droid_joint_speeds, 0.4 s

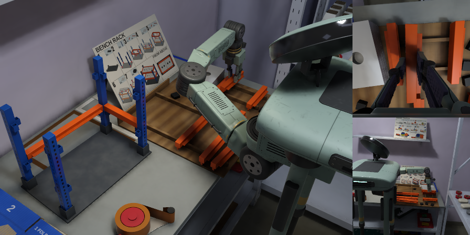R joints 13 103 89 78 77 82 2, 579 -527 107, -2 -21 -98, -100 7 0, 22. Torso joints 617. Base. Camera 2 837 1043, 42 -65 -63, -83 -55 2

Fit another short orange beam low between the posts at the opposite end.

[-0.03, 0.01, -0.02, 0.01, -0.01, 0.01, 0.04, 0.90, 0.000, 0.000, 0.000, 0.000]
